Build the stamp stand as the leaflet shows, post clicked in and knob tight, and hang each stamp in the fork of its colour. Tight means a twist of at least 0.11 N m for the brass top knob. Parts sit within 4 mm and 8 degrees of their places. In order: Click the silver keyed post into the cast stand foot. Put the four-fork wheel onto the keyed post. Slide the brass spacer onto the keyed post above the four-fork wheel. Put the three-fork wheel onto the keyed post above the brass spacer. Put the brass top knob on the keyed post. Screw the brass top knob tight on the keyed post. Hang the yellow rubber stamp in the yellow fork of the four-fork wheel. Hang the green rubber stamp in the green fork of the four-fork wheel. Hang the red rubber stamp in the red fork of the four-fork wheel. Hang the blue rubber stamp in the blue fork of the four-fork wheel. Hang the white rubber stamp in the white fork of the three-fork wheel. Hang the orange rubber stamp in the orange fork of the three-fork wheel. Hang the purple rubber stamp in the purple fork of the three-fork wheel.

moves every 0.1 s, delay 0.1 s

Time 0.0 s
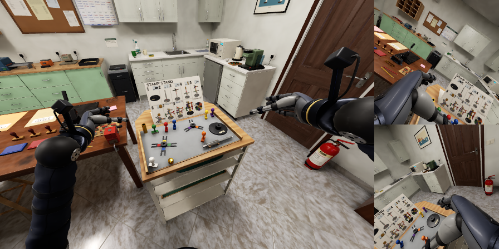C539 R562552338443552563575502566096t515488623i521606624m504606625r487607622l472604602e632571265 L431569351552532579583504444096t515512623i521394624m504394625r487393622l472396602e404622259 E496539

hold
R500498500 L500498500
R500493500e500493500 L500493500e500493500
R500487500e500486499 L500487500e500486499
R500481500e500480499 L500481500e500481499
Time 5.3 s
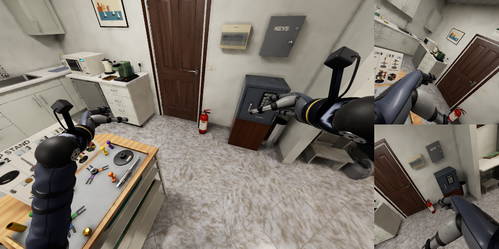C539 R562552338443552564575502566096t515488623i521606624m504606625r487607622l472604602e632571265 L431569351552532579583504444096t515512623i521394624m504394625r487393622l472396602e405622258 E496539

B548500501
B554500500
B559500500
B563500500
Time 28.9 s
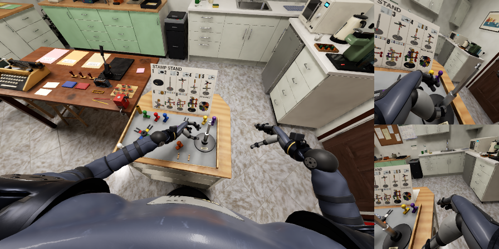C557 R579626316440574530544500590096t515488623i521606624m504606625r487607622l472604602e604611201 L515650333586550487485500401048t515487625i523418627m506429623r490460566l479461560e406618268 E508557

Lt500522497i494480496m500520460
Lm501508474
Lt500507499m501501488
Li499498500m501501494
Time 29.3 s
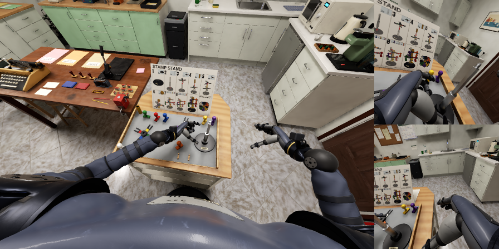C557 R579626316440574530544500590096t515488623i521606624m504606625r487607622l472604602e604611201 L515650333586550487485500401070t515511623i516395624m506456579r490460566l479461560e406618268 E508557

Lm500500496
L499500500t500493502i499506502
L494501500500497501500t500484502i499518502
L488501500500492502500t500484501
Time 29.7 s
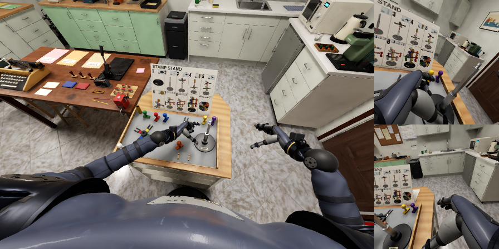C557 R579626316440574530544500590096t515488623i521606624m504606625r487607622l472604602e604611201 L515650333586550487485500401067t515509624i515397625m506456575r490460566l479461560e405618268 E508557

L481501500500487503500t500489500i500512500
L475501501500484503500t500491499i500509499
L472502502500482504500t500495500i500504500
L471503502500481504500t500494500i500504500
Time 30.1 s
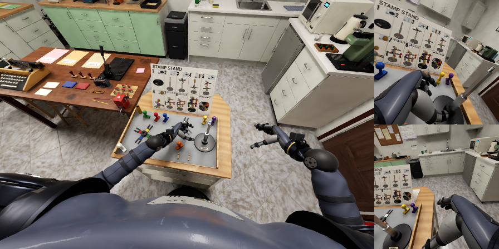C557 R579626316440574530544500590096t515488623i521606624m504606625r487607622l472604602e604611201 L506651334584554504505500400041t515493624i515416625m506456574r490460566l479461560e409623254 E508557

L471503502499481504500t500494500i500505500m500500499r500500499
L472502502499481505500t500499500i500502500m501500500r500499500
L472502503499481505500t500497500i500505500m500500499r500500499
L472503503499481504500t500501500i500498500m500500501r500500501e528502471
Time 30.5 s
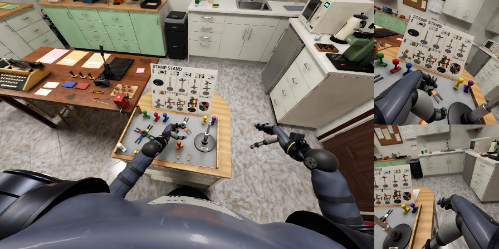C557 R579626316440574530544500590096t515488623i521606624m504606625r487607622l472604602e604611201 L493652336576559525532500405035t515488624i515420625m506456574r490460566l479461560e419627234 E508557

L472503503498481504500e519500480
L473502503498482504500e515500486
L473502503498482504500i500499500e512500490
L473502503497481503500e509501494
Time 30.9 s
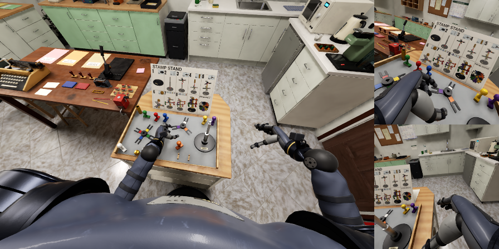C557 R579627316440574530544500590096t515488623i521606624m504606625r487607622l472604602e604611201 L482653338565564541553500415036t515488624i515418625m506456575r490460566l479461560e428627225 E508557

L473502503497481503500e506501498
L473502503497481503500e503501502
L473502504497482503500e499502507
L473502504497482503500e496502511
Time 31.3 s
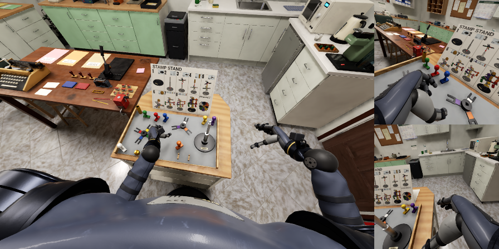C557 R579626316440574530544500590096t515488623i521606624m504606625r487607622l472604602e604611201 L468654340547569555577499436036t515488624i515418625m506456575r490460567l479461560e430628224 E508557

L473503504496482503500e494502515
L473503504496481503500e492502518
L473502504496481502500e491502521
L473502504496482502500e496503519
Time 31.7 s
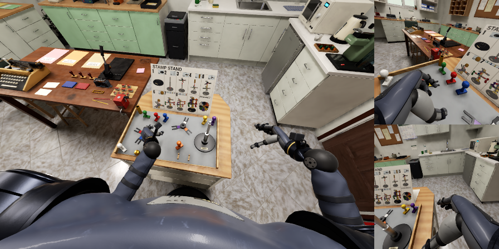C557 R579627316440574530544500590096t515488623i521606624m504606625r487607622l472604602e604611201 L456656342528574562591500459036t515488624i515418625m506456575r490460567l479461560e427628229 E508557

L473502504496482502500e503504517
L473502505496482501500e502503519
L473502505495482501500e503502520
L473503505495482501500e508503519
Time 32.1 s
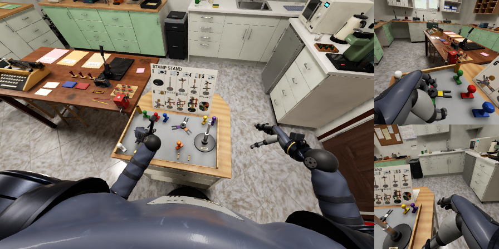C557 R579626316440574530544500590096t515488623i521606624m504606625r487607622l472604602e604611201 L443657344510577563599500484036t515488624i515418625m506456575r490460567l479461560e426630237 E508557

L476506504496483500500e505502518
L479510503497485500500e498500518
L485514502498491500500e496499512
L494516501499496500500e499500505
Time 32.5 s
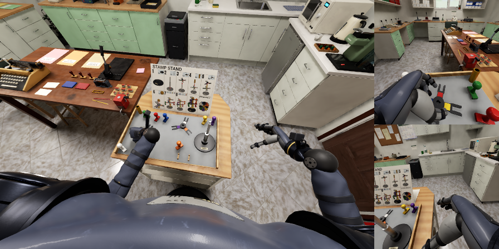C557 R579627316440574530544500590096t515488623i521606624m504606625r487607622l472604602e604611201 L432660345495581559600500508036t515488624i515418625m506456575r490460567l479461560e428630245 E508557

L498512500e501501501
hold
hold
hold
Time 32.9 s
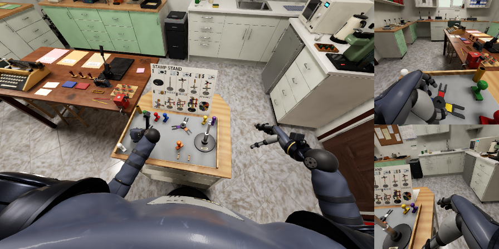C557 R579626316440574530544500590096t515488623i521606624m504606625r487607622l472604602e604611201 L432664345494581559600500510036t515488624i515418625m506456575r490460567l479461560e427630246 E508557

L501510500499501500500
L501519500t500496500i500504500
L501521500t500495500i500505500
L501517499i500505500
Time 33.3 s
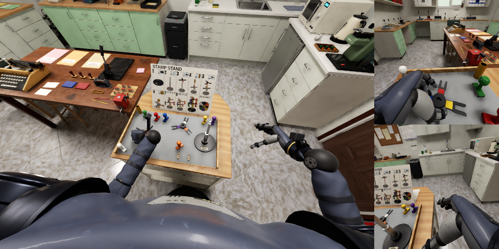C557 R579626316440574530544500590096t515488623i521606624m504606625r487607622l472604602e604611201 L432669345495581558600500509034t515487624i515420625m506456575r490460567l479461560e428630246 E508557

L500509499t500496500i500505500
L500503500t500496500i500505500
Lt500496500i500505500
Lt500496500i500505500
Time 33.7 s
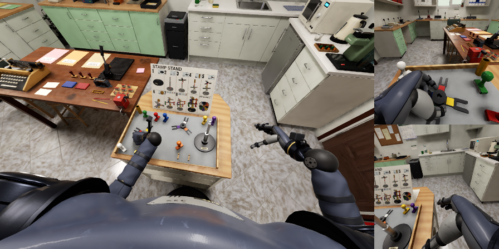C557 R579626316440574530544500590096t515488623i521606624m504606625r487607622l472604602e604611201 L432673345495581558600500509026t515482624i515425625m506456575r490460567l479461560e429630246 E508557

Lt500496500i500505500
Lt500496500i500505500
Lt500500499i500501500
Lt500493498i501508498m500500498r500500499l500500499
L500498500t501485497i502515496m500500497r500500497l500500497
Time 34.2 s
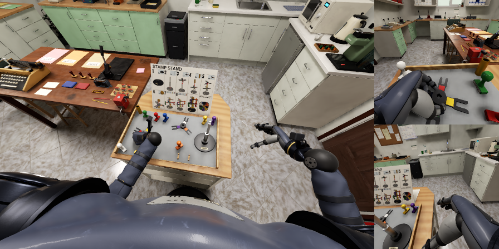C557 R579626316440574530544500590096t515488623i521606624m504606625r487607622l472604602e604611201 L432673345495581558600500509021t515479625i515429626m506456575r490460567l479461560e429630246 E508557

L501487499500501500500t502479495i503520494m500500497l501500497
L504475498500503500500m500500497r500500497e494498498
L513471493500509500500m500500497r500500497l501499498e489497493
L523474488500515500500m500500497r500500497l500500498e487496487
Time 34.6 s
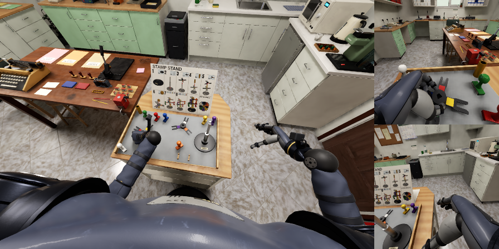C557 R579626316440574530544500590096t515488623i521606624m504606625r487607622l472604602e604611201 L433667345496581558600500507019t515477624i516431625m506456571r490460563l479461557e428630245 E508557

L528478485500518500500m500500497r500500497l500500498e486496485
L529479486500519500500m500500497r500500497l500500498e485495487
L529480486500519500500e484494489
L529481487500519500500m500500497r500499497l500499498
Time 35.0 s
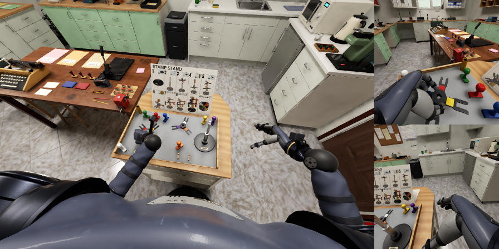C557 R579626316440574530544500590096t515488623i521606624m504606625r487607622l472604602e604611201 L443658340508582557599500486019t515477624i516431625m506456568r490460560l479460555e422628240 E508557

L529481487500520500500
L529480486500520499500
L529480486500519499500m500499498r499499499l500499499e485495499
L529481487500519500500e486495503
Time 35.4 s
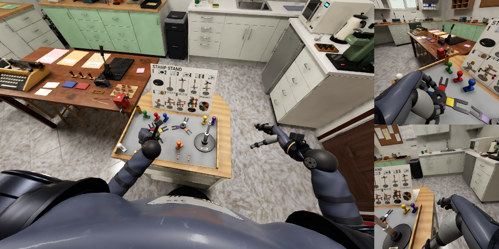C557 R579627316440574530544500590096t515488623i521606624m504606625r487607622l472604602e604611201 L458649333526582552589500455019t515477624i516431625m506456565r490459557l479459552e416626236 E508557

L529481490500519500500e489496506
L530480492500519499500r500499499l500499499e491497510
L530480494500520499500
L530481495500520500500
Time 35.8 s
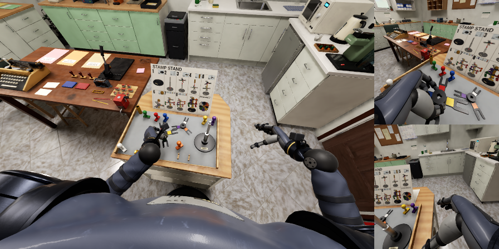C557 R579627316440574530544500590096t515488623i521606624m504606625r487607622l472604602e604611201 L471641328539582542573500432019t515477624i516431625m506455563r490458557l478458551e411625239 E508557

L531481497500519500500
L531480499500519500500
L532480502500520499500e501500530
L532481504500520499500e503499534
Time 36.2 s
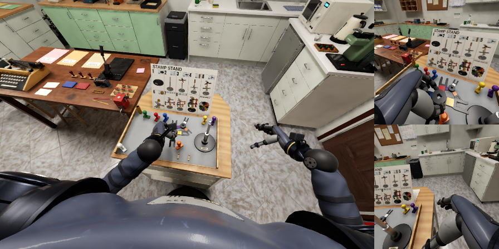C557 R579627316440574530544500590096t515488623i521606624m504606625r487607622l472604602e604611201 L484632326549582530551500414019t515477624i516431625m506455563r490458556l478458551e412625248 E508557

L531481505500519500500e507498536
L532480507500519500500
L532480507500519499500
L533480507500519499500
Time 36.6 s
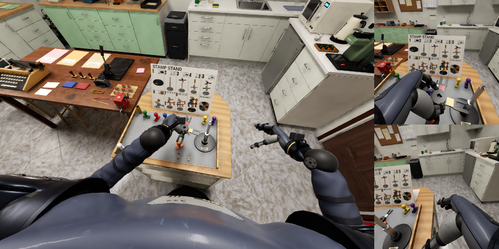C557 R579626316440574530544500590096t515488623i521606624m504606625r487607622l472604602e604611201 L497625327555582516528500404019t515477624i516431625m506455563r490458556l478458551e415624263 E508557

L533481507500520500500t503480495r500499500
L533480508500520500500
L532480508500519499500
L532482507500518499500
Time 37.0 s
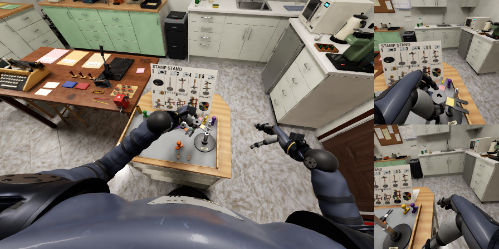C557 R579626316440574530544500590096t515488623i521606624m504606625r487607622l472604602e604611201 L513616330558582498496500400019t516477624i516431625m506455563r490457556l478458551e422622279 E508557

L529487506500517500500
L525493506500515500500
L515504504500509499500
L505512501
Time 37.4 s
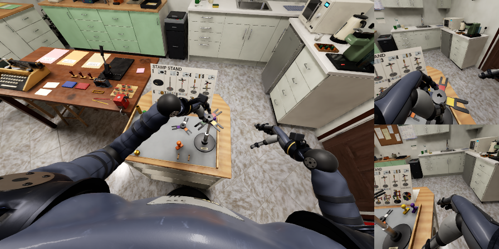C557 R579627316440574530544500590096t515488623i521606624m504606625r487607622l472604602e604611201 L525610332555582483471500404019t516477624i516431625m506455563r490457556l478458551e429617291 E508557

L499511499
L499504499500500500500
hold
hold
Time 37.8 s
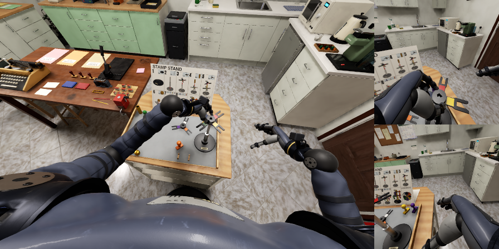C557 R579626316440574530544500590096t515488623i521606624m504606625r487607622l472604602e604611201 L527614332555581481468500405019t516477624i516431625m506455563r490457556l478458551e429618289 E508557

hold
L500500500500499500500
L500501499
L500501499501498501500
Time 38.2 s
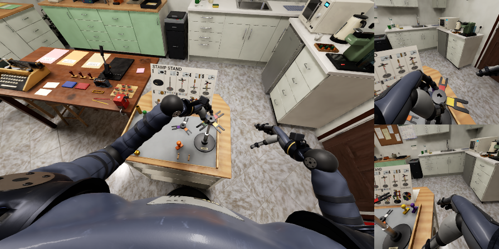C557 R579627316440574530544500590096t515488623i521606624m504606625r487607622l472604602e604611201 L527614332555581482468500405019t516477624i516431625m506455563r490457556l478458551e429618289 E508557

L501501500e500499501
L501503500e498499501
L500505500
L499505500
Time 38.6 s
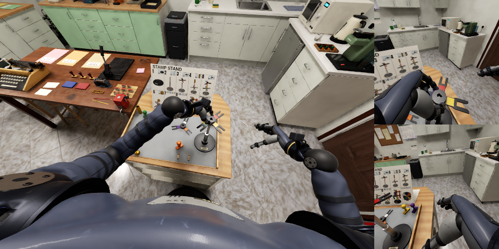C557 R579627316440574530544500590096t515488623i521606624m504606625r487607622l472604602e604611201 L527615332555582483470501405019t516477624i516431625m506455563r490457556l478458551e429618289 E508557

L499505500
L500505500
L500505500
L500505500
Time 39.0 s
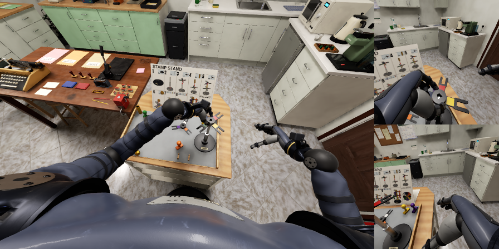C557 R579626316440574530544500590096t515488623i521606624m504606625r487607622l472604602e604611201 L527617332555582483470501405019t516477624i516431625m506455563r490457556l478458551e428618288 E508557

L500505500
L500505500
L500505500
L499505500
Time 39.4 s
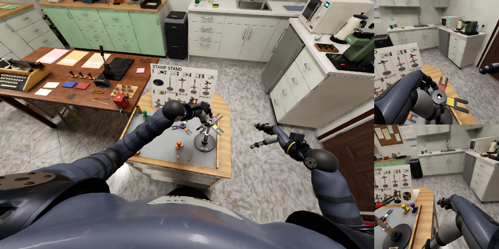C557 R579626316440574530544500590096t515488623i521606624m504606625r487607622l472604602e604611201 L527619332555582483470501405019t516477624i516431625m506455563r490457556l478458551e428619287 E508557

L499506500
L500500500
L501499500
hold
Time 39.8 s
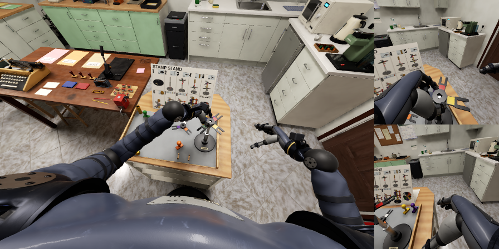C557 R579626316440574530544500590096t515488623i521606624m504606625r487607622l472604602e604611202 L527619332555582483470501405019t518477624i516431625m506455563r490457556l478458551e428619287 E508557

hold
hold
hold
L499494500501501500500
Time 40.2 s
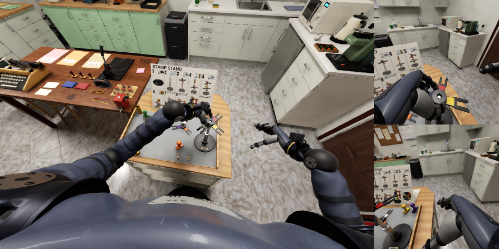C557 R579626316440574530544500590096t515488623i521606624m504606625r487607622l472604602e604611201 L527619332555582483470500405019t517477624i516431625m506455563r490457556l478458551e428619287 E508557

L499488499502502499500t500481495
L499490499
L499497499501501499500
L499503500
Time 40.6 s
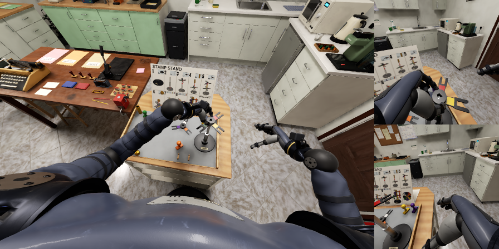C557 R579626316440574530544500590096t515488623i521606624m504606625r487607622l472604602e604611201 L527616332555582484468502405019t517477624i516431625m506455563r490457556l478458551e428618288 E508557

L499505500
hold
L500501500
hold
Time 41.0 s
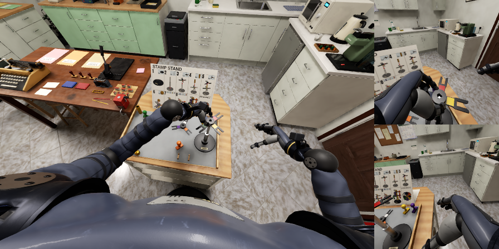C557 R579626316440574530544500590096t515488623i521606624m504606625r487607622l472604602e604611201 L527617332556582484468503405019t516477624i516431625m506455563r490457556l478458551e427619287 E508557

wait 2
L501500500500500501500
L501501500499499501500
L501503500499499501500
L500504500
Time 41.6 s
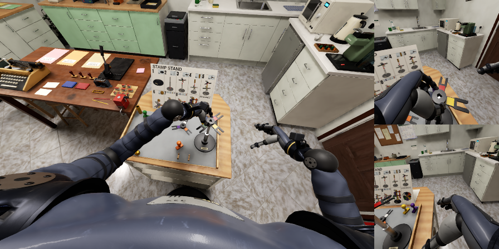C557 R579626316440574530544500590096t515488623i521606624m504606625r487607622l472604602e604611201 L527618332555582484468502405019t516477624i516431625m506455563r490457556l478458551e428619287 E508557

L500504499500500501500
L499505500
L500506500
L500505500
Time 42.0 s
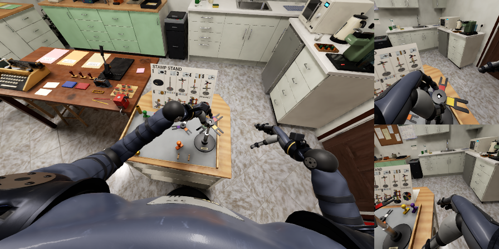C557 R579626316440574530544500590096t515488623i521606624m504606625r487607622l472604602e604611201 L527619332554582483469502405019t516477624i516431625m506455563r490457556l478458551e428619287 E508557

L500503500
hold
hold
hold
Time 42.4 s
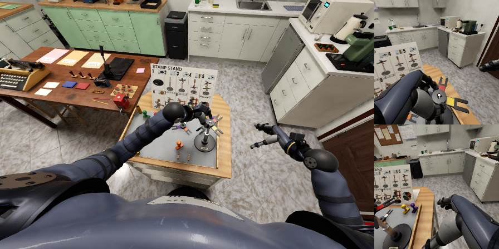C557 R579626316440574530544500590096t515488623i521606624m504606625r487607622l472604602e604611201 L527621332554583483469501405019t516477624i516431625m506455563r490457556l478458551e427619286 E508557

L499508500500499500500
L499517499
L499523499
L500525500
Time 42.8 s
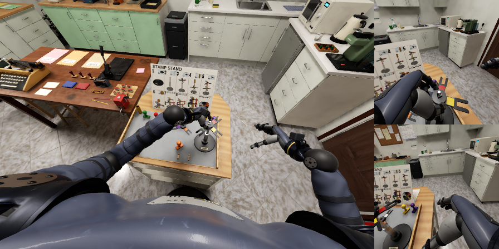C557 R579626316440574530544500590096t515488623i521606624m504606625r487607622l472604602e604611201 L527626332554583484469501405019t516477624i516431625m506455563r490457556l478458551e426620284 E508557

L500527500
L500527500
L500524500
L500521499
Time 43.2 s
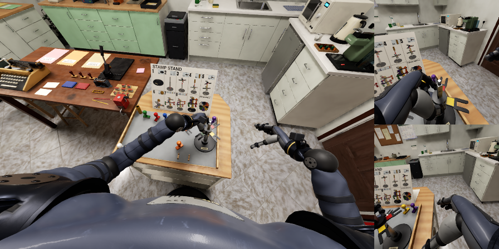C557 R579626316440574530544500590096t515488623i521606624m504606625r487607622l472604602e604611201 L527636332554583484469501405019t516477624i516431625m506455563r490457556l478458551e425622279 E508557

L500517500
L500512500
L500506499
hold
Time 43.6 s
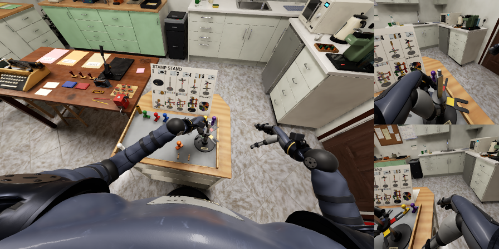C557 R579626316440574530544500590096t515488623i521606624m504606625r487607622l472604602e604611201 L527644332554583484469501405019t516477624i516431625m506455563r490457556l478458551e425623276 E508557

hold
Lt500485497i501515496
L500499500t500495499i500505499
Lt500501500i500499500
Lt501502500i501498500
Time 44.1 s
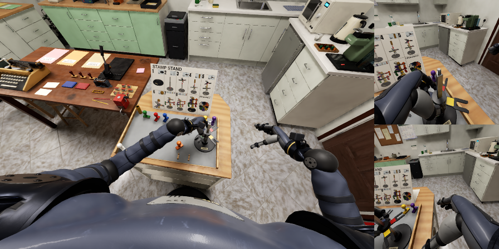C557 R579626316440574530544500590096t515488623i521606624m504606625r487607622l472604602e604611201 L527644331554583484469501405020t516478624i515430625m506455563r490457556l478458551e425623276 E508557

Lt501503500i501497500
Lt500504500i500496500
Lt500508500i500491500m500501505r500502503l501502503
Lt499507500m500502507r500503504l501503504
